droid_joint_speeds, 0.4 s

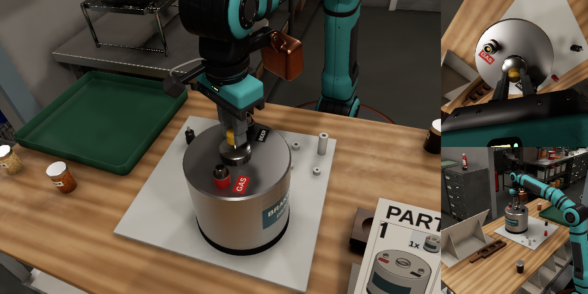R joints -2 12 70 0 98 -160, 765 30 255, 0 0 -100, -30 -95 0, 24. Base. Camera 1112 295 652, -54 -47 -70, -57 82 -11

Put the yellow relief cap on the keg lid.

[0.00, -0.01, 0.05, 0.00, -0.05, 0.00, 1.00, 0.000, 0.000, 0.000]
